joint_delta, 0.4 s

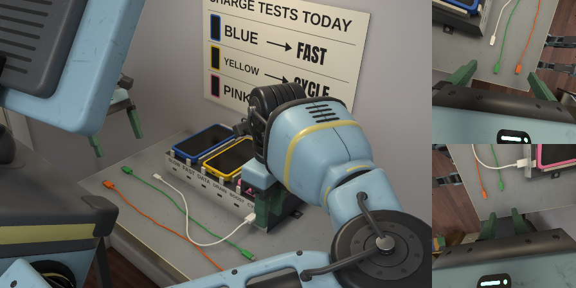R joints 149 48 -101 109 -71 93 -31, 477 -229 983, 0 0 -100, 100 2 0, 33. L joints 121 58 -75 109 109 -84 146, 485 219 942, -2 -41 -91, -100 -6 5, 110. Torso joints 328. Base. Camera -10 -540 1476, 63 57 -52, 67 -74 0

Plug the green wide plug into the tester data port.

R493501496502495494500500 L564421417488428426520500 T506
